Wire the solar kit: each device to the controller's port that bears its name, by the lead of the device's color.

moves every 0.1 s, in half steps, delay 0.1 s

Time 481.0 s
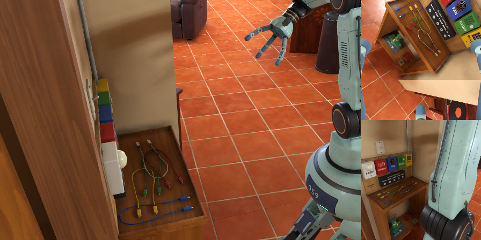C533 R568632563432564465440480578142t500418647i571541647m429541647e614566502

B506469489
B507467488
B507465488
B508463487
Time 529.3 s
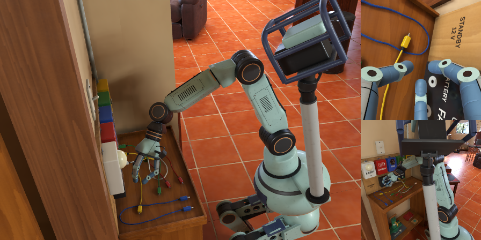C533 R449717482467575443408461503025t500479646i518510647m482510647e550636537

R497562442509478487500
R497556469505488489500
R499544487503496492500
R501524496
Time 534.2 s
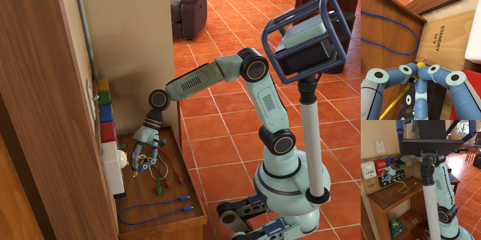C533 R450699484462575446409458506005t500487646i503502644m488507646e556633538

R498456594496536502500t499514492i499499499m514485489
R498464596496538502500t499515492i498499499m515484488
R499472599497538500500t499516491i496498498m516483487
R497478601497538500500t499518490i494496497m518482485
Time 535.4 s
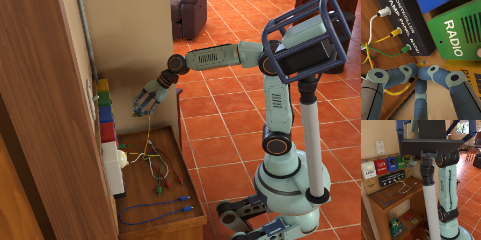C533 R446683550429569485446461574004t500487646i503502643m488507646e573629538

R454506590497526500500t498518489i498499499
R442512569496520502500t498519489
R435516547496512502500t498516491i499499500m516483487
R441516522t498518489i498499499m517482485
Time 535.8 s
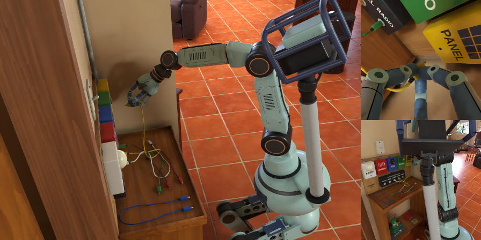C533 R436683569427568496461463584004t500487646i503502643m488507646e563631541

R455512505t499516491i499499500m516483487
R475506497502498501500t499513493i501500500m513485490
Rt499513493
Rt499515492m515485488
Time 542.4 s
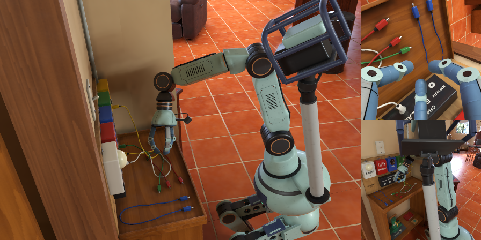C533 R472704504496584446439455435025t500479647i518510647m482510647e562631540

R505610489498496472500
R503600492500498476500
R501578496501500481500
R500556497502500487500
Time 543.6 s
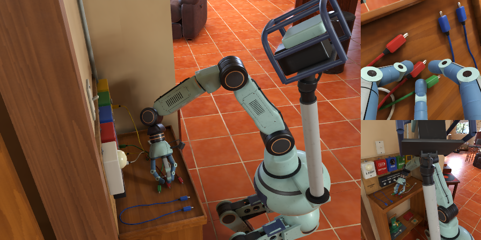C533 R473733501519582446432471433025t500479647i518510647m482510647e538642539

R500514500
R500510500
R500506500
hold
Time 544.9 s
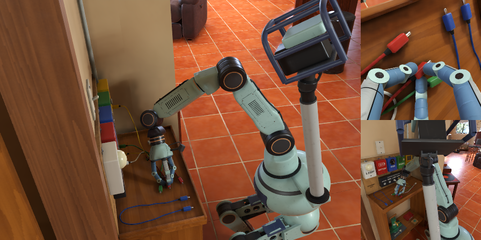C533 R473736501519582446431472433012t500486647i511506647m487508648e537643538

R500504500t500507497i493496496m508494496
Rt500509497i492495495m510494495
Rm509494495
Ri491495495m509493495
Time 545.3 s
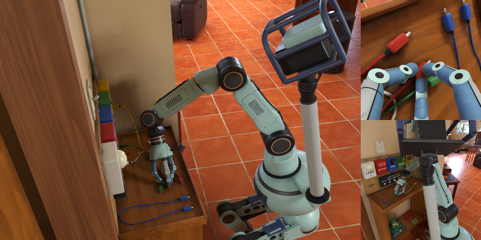C533 R473736501519582445431471433010t500487647i510505647m488509647e537643539

Rt500508496i490495495m510492494
Rt500509496i490494495m512491493
Rt500510495i489494494m513491492
R500502500
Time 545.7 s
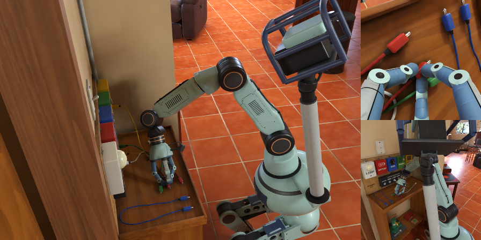C533 R473736501519582445431471433008t500487647i508504645m488509647e537643539

R500492500t500511494i488493493m515490491
R500480500t500512494i488493493m516489490
R500468500502500501500
R500462500t500510495i495497497m512489492
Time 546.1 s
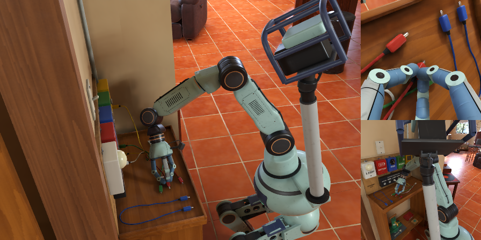C533 R473733501519582446431471433002t500488646i501500642m491510647e538642539

R500474500t500508496i498499499m509490494
R500490500
hold
R500500500t500509496
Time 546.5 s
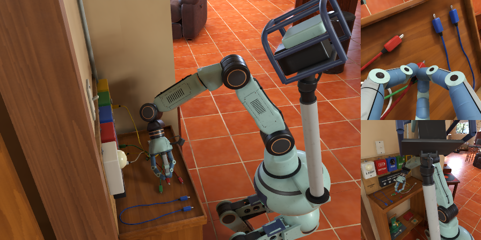C533 R473729501519582446432471433002t500488646i501500642m491510647e540641539

R501500498
R509498491500498500500i497499498m510489493
R518492481499496502500
R527488472498498503500
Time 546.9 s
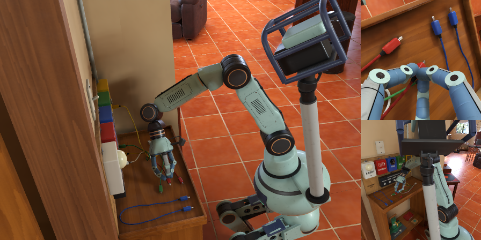C533 R474728500519582446432471432002t500488647i501500642m491510647e541641538

R530490467498502503500
R521506473
R513524482498502499500
R505528489498502496500
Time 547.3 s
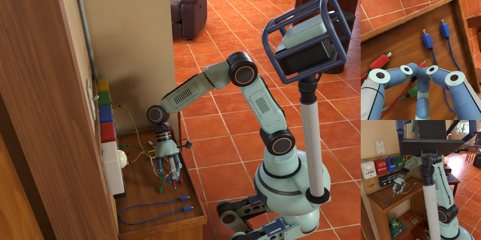C533 R480728494517582445432469433002t500488647i501500642m491510647e546638538

R503524492499500494500
R502522494
R501520496
R502516497
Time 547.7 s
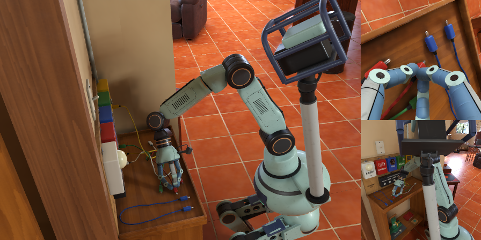C533 R480733492520581444431471433002t500488647i501500642m491510647e543639537

R502512497t500507496i498499499m508492495
Rt500503499i499500500m503497499
R500504497t500499500i501500500m499501500
Rt500497500i503502500m497501500
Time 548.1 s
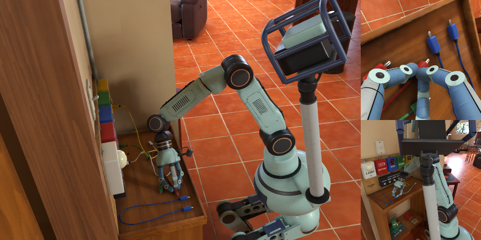C533 R481735492519581444431471434003t500487647i501501642m491510647e542640537

Rt500495500i505503501m495502500
Rt500492499i512507503m491502499
Rt500495500i512507504m493500500
Ri510506503
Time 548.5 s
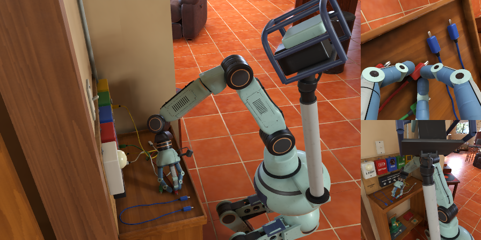C533 R480736492519581444431471433014t500481647i507504643m486512647e542640536

Rt500499500i506504502
Ri504502501m499499500
R500496500t500499500i503502501m498500500
R500488503m499500500
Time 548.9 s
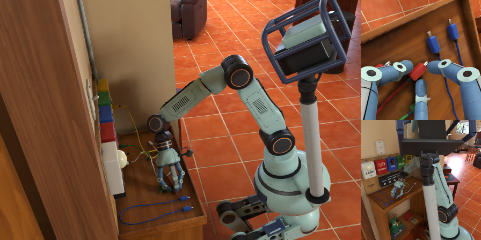C533 R480736492519581444431471433026t500478647i517510646m482511647e542640536

R499480504i502501501
R498478503
R499482502
R499488502
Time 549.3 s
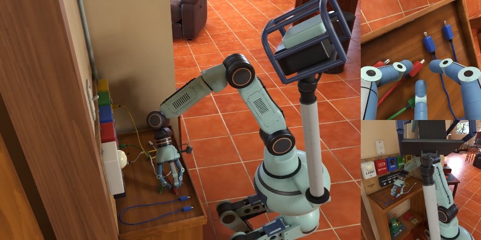C533 R480732492519581444431471433028t500478647i519511647m481511647e543639537

hold
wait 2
R502502501t500503499i496498499m504498499
Rt500507497i491495496m509495496
R500502503502498501500t500501500i499500500m501500500
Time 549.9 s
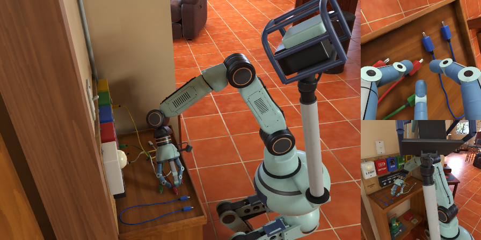C533 R480731493520581444431471433027t500479647i519511647m482511647e544639537

R500504503503496502500t500498501
R502506501503496502500m496502502
hold
R500502500
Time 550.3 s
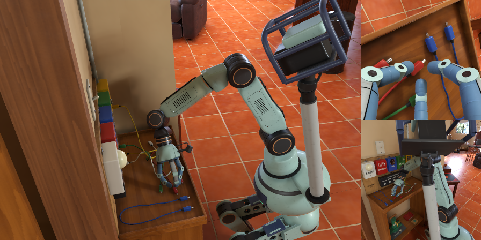C533 R481732493520582446433471432024t500480646i517510646m483510646e544639537

hold
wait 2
R500506497
R496514495500500497500
R496518495
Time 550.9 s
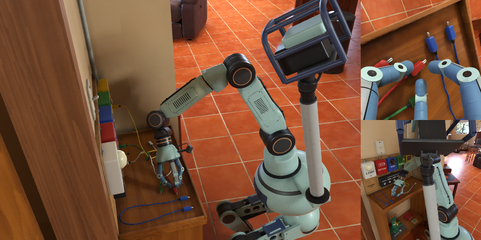C533 R480732493520582446433471431025t500479646i517510647m483510647e544639537

R500518497
R501514498
R500510500
R500506500
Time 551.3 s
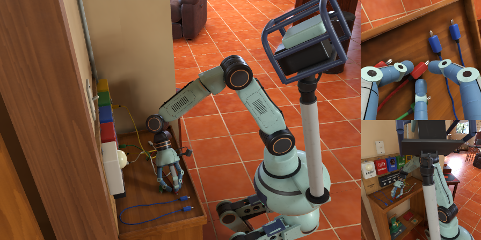C533 R480736492521582446433472431025t500479646i517510647m483510647e541641536

hold
hold
Rt500503501i496497500m504497500
R500502500
Rt500504501i496497500m504497500
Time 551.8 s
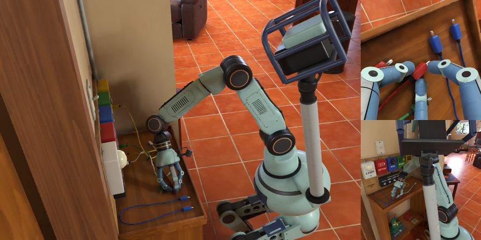C533 R480736492521582446433472431020t500482646i516509647m484509647e541641536

Rt500504500i495497500m504497500
Ri495497500m504497500
R498502499t500499500i495497500m500500499
R498504499i495497500
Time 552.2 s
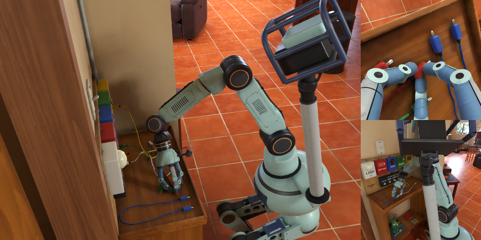C533 R480736492521582446433472431012t500485647i511506647m487508648e541641536

R500504500t500504498i496498497m505496497
Rt500508497i492496495m510494496
hold
Ri493496496
Ri494497497
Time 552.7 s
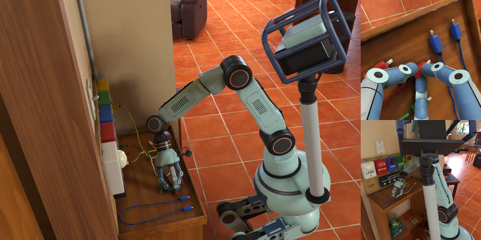C533 R480736492521581446433472432009t500486647i509505646m489508647e541641536

Ri496498498m508493496
R500502500
R500492500
R500478500
R500466500t500508496m509491494
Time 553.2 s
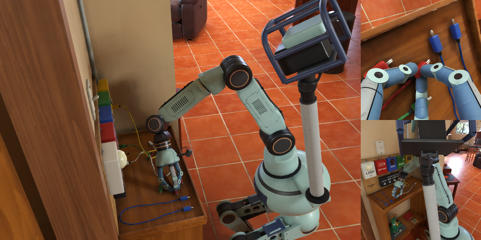C533 R480736492521582446433472432007t500486647i507504644m489508647e541640536

R500462500t500509496i497498499m510490493
R500474500t500510495m510489492
hold
hold
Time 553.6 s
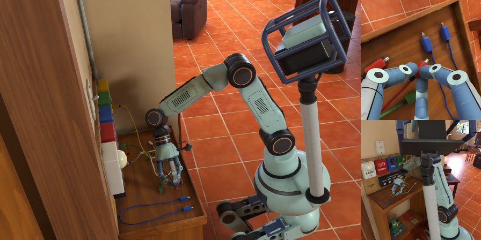C533 R480729492521582446433472431006t500486647i505503644m490508647e544639537

hold
R498474499497506508500t500513494i495497497m513486490
R497448500495518514500t500513493i495496497m514485489
R494438501490546515500
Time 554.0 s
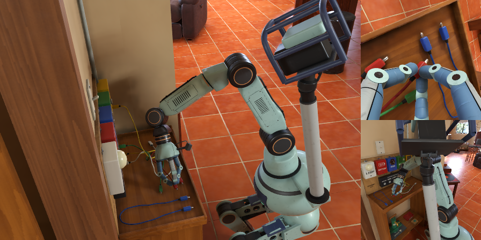C533 R480728492520582446433471432005t500486646i505503644m490508646e546638537

R484444501480572511500t500513493i497497498
R474456502473586500500
R466470503468590490500t499514492i496498498m515483487
R459486503465586480500t499516491i494497497m517482485
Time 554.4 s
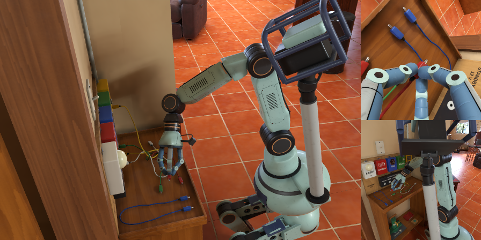C533 R477716492489576436415459467004t500486646i504502644m490507646e564631540

R456496501460580474500t499518490i493496496m519481484
R455504498454576468500i492495495m520480482
R453510497450574463500t499519489
R450514494448570459500t499518490i494496497m520479482
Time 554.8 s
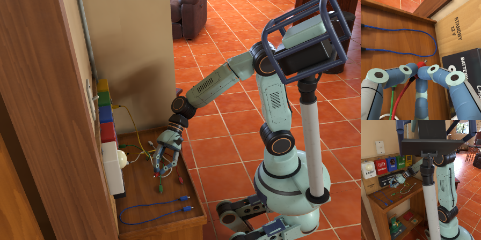C533 R466713492456560433411480541003t500487646i503501643m490507646e567630540

R447518492448566459500
R442522488449560461500t499518490i496497498m519479483
R442526488457550467500
R449524489473530479500
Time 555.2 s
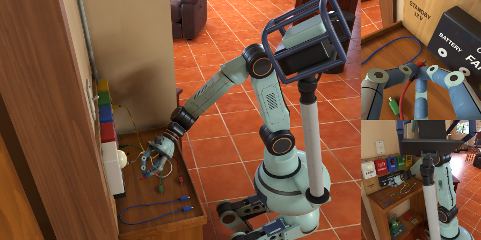C533 R454716491441551438442527577003t500487646i503501644m490507646e560632539

R461518490t499519489i497498498m519479482
R477510494t499516491i499500499m517481485
Rt499514492i501501500m514484488
R500500500499500502500t499514492
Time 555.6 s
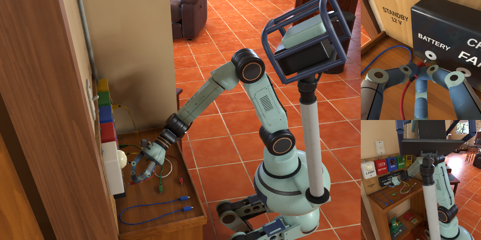C533 R445720489438550440456541580003t500487646i503501643m490507646e552635538

Rt499515491m515483487
Rt499515492
Rt499515492i499499500
R498500499
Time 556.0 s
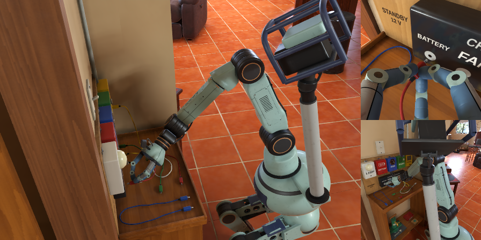C533 R445720489437549439456541579004t500487646i504502644m490507646e551635538

R494500498500500503500
R493500500
R493500500
R493500500499500502500
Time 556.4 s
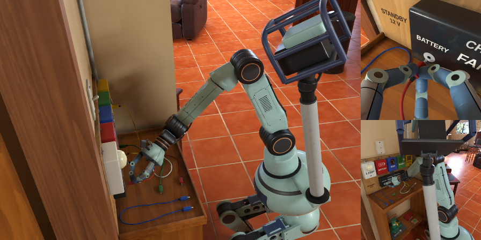C533 R444720489437548439455541580004t500487646i504502644m490507646e551636537

R491500499
R491500499
R492500497
R492500497t499516491m516482486
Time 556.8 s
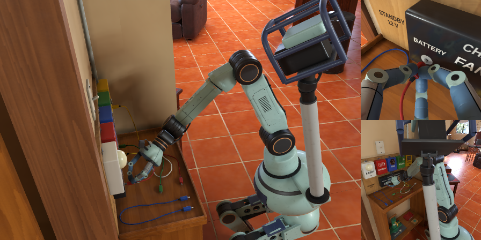C533 R442720489436548439455541579004t500487646i504502644m490507646e549636537

R491500499t499517491i498498499m518481485
R491500499t499518490i496497498m519480484
Rt499518490m520480483
Rt499518490
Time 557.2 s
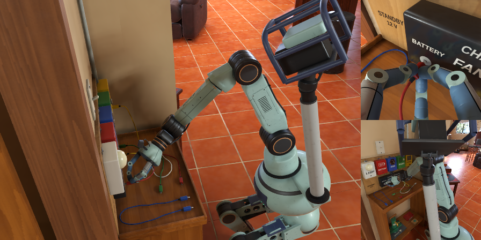C533 R442720489437548439455541579004t500487646i504502644m490507646e549636537

Rt498519489m520479482
R495502497t498520489m521479481
R493502495t498520488i495497497m522478480
R492504494t498520488
R490504493t498521488
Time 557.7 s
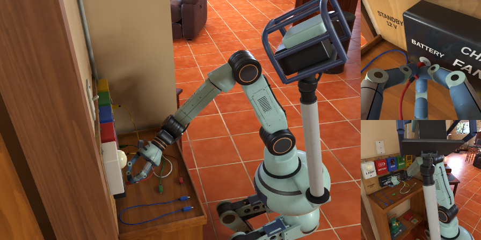C533 R441720489436548439455541579004t500487646i504502644m490507646e549637537

R489504492t498521488i496497498m522478479
R487504491t498521488
R485506490t498521488
R485506490t498521487
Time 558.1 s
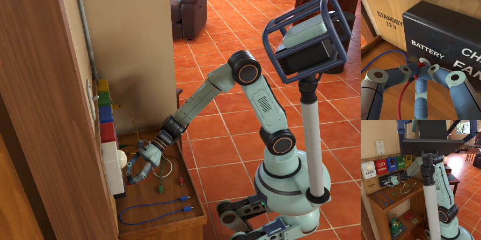C533 R441720489436547439455541579004t500487646i504502643m489506646e548637537

Rt500514493i487493491m518490489
R492504497t500505498i495498497m507496497
R499502502t500499500i501501500m500501500
R502500501t500497500i503502501m498501500
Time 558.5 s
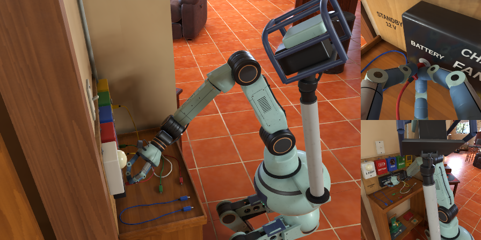C533 R441720489436547439455541579004t500486646i503501643m489507646e548637537

R503500500502502501500
R508500499506504509500
R514498500510506517500
R517498500512506521500t500502500i501500500
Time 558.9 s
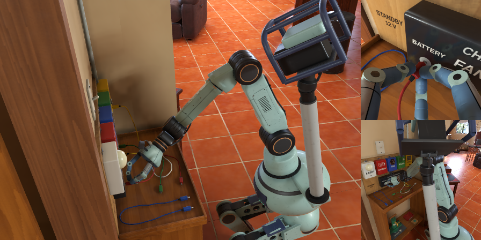C533 R442720489433546442455536581010t500483646i505503644m487509646e549636537

R517500500512506521500
R516500502512508521500
R514500500513508519500
R509500501509504511500i505503501
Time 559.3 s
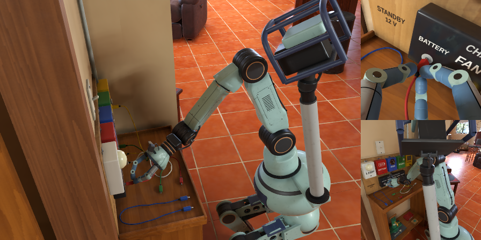C533 R445720489423540450455522586009t500485646i506503644m487508646e554634537

R503500502504502505500t500499500i506504502m499500500
Ri506504502
Ri504503502
Rt500504500i498499501m504498500
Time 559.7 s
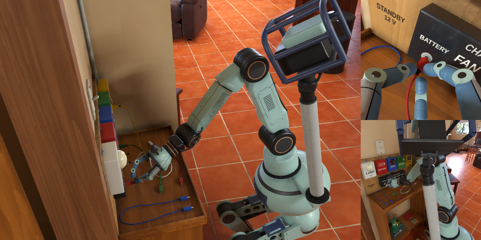C533 R446720490421539452455518588014t500484646i512507645m486508646e555634537

R498502499
R498506499t500504500i496498500m504497500
R498508499t500504500i496498500m504497500
R498506499t500504500i496498500m504497500
